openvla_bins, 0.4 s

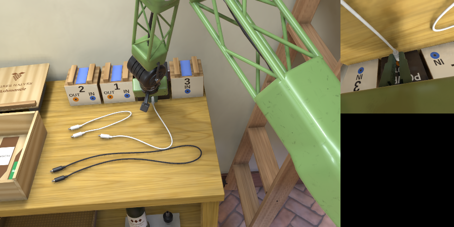R -62 -48 1266, 3 35 93, -100 7 1, 11. Base. Camera 1697, -5 -73 -68

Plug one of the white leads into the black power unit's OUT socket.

128 125 131 127 127 129 0 128 128 128
